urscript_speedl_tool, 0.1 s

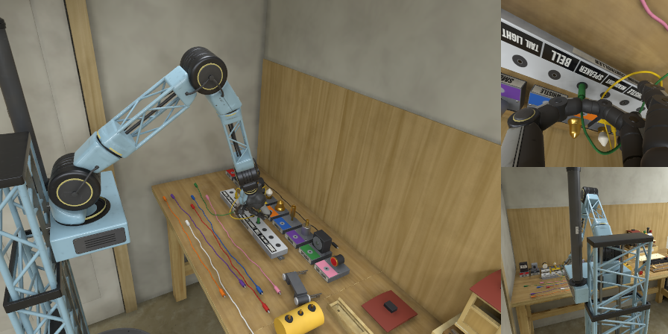R 74 900 1218, 22 93 30, -81 0 58, 0, tips 0 -14 159, 30 95 176, 0 3 160, -30 94 176. Base. Camera 973, 2 47 88, 100 -5 0

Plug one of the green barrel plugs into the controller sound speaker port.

speedl(in_tool([-0.003, -0.002, -0.007, 0.00, 0.00, 0.00]), a=5)
rq_move(255)
set_thumb([0.000, 0.000, 0.000])
set_index([0.000, 0.000, 0.000])
set_middle([0.000, 0.000, 0.000])
set_ring([0.000, 0.000, 0.000])
set_base([0.000, 0.000, 0.00])
